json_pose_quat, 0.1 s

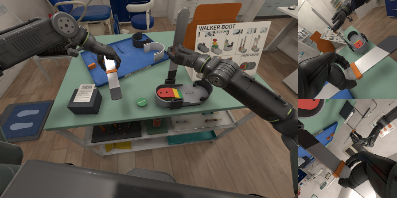R 587 -41 263, 96 28 0, -28 96 -1, 35, tips 13 15 105, 20 62 105, 6 62 105, -9 36 47, -18 35 43. L 514 229 198, 1 -1 -100, -42 91 -1, 35, tips 13 -13 105, 19 -60 105, 6 -60 105, -8 -36 47, -18 -35 43. Base. Head 8 54. Camera 127 11 538, 58 8 -81, 14 -99 0
{"right": {"position": [0.587, -0.041, 0.263], "rotation": [0.699, -0.101, 0.701, 0.097], "gripper": 0.035, "thumb": [0.013, 0.015, 0.105], "index": [0.020, 0.062, 0.105], "middle": [0.006, 0.062, 0.105], "ring": [-0.009, 0.036, 0.047], "little": [-0.018, 0.035, 0.043]}, "left": {"position": [0.514, 0.229, 0.198], "rotation": [0.003, -0.213, 0.977, -0.004], "gripper": 0.035, "thumb": [0.013, -0.013, 0.105], "index": [0.019, -0.060, 0.105], "middle": [0.006, -0.060, 0.105], "ring": [-0.008, -0.036, 0.047], "little": [-0.018, -0.035, 0.043]}, "base": [0.000, 0.000, 0.000], "head": [0.138, 0.943]}

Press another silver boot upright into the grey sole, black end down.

{"right": {"position": [0.587, -0.040, 0.259], "gripper": 0.020, "thumb": [0.014, 0.037, 0.100], "index": [0.019, 0.052, 0.103], "middle": [0.005, 0.052, 0.102]}, "left": {"position": [0.513, 0.229, 0.199], "gripper": 0.020, "thumb": [0.014, -0.036, 0.100], "index": [0.019, -0.049, 0.102], "middle": [0.005, -0.050, 0.102]}}
